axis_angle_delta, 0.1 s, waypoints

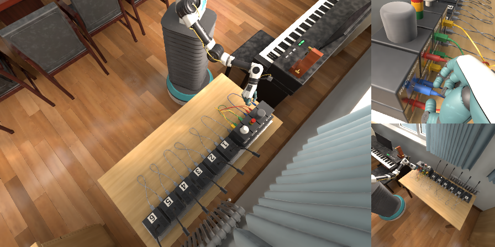R 627 -455 113, 49 -21 -85, -39 -92 0, 10, tips 17 29 107, 17 65 108, 7 43 74, -10 41 65, -21 39 60. Base. Camera 424 -1135 1199, -14 32 -94, 92 39 0

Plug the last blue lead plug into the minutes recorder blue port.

position: 0.0 0.0 0.0; rotation: 0.05 0.99 0.16 0.7; gripper: 1.1; thumb: 0.0 -0.1 0.0; index: 0.0 0.0 0.0; middle: 0.0 0.0 0.0; ring: 0.0 0.0 0.0; little: 0.0 0.0 0.0
base: 0.0 0.0 0.0
